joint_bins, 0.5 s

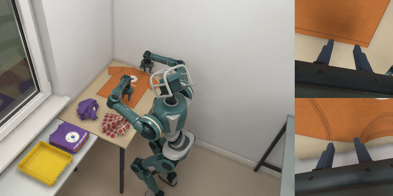R joints 91 59 -92 71 -100 90 -87, 529 -477 70, 2 -18 -98, 99 17 -1, 44. L joints 99 0 -102 74 102 -82 -7, 462 -70 71, 0 1 -100, -98 -18 0, 44. Torso joints 300. Base. Camera -495 1189 1649, 37 -61 -70, -82 -57 7

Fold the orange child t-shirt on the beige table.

122 126 127 121 127 120 124 102 122 128 125 127 123 132 128 103 128 128 128 128
